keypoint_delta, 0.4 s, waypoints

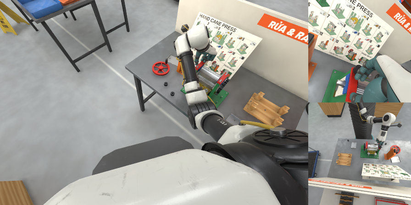R 253 513 544, 0 100 1, 85 0 53, 31, tips 15 22 124, 22 65 124, 6 70 125, -10 40 66, -21 39 59. Base. Camera 733, 0 87 49, 100 0 0

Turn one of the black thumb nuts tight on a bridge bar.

R490500526497500496504501501t500500500i501506501m500500501r500500500l500500500 B500500500
